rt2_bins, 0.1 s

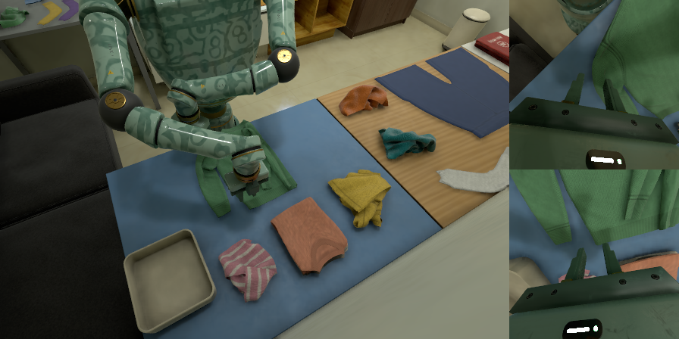R 518 -76 81, 0 0 -100, -1 100 0, 31. L 256 -145 74, 0 -1 -100, 77 64 0, 36. Base. Camera 843 -227 746, -49 26 -83, 45 89 2

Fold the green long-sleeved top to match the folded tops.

0 128 129 126 128 128 127 182 128 129 127 128 128 129 172 128 128 128
